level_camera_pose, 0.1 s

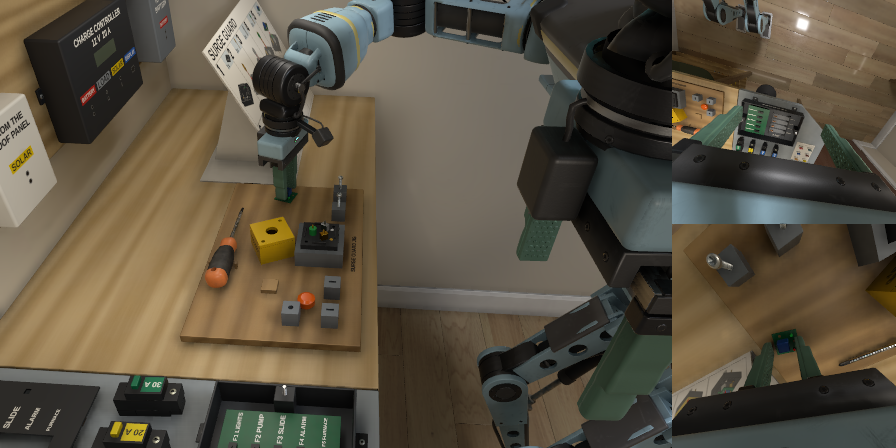R -81 542 797, 0 100 0, -35 0 -94, 30. L 143 227 209, 0 100 0, -1 0 -100, 110. Base. Camera 578, 1 62 79, 100 -2 0
R480636449500600500465500406030 L536557302500600500499500400110 B500500500

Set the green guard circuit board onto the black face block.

R480636449500600500465500406000
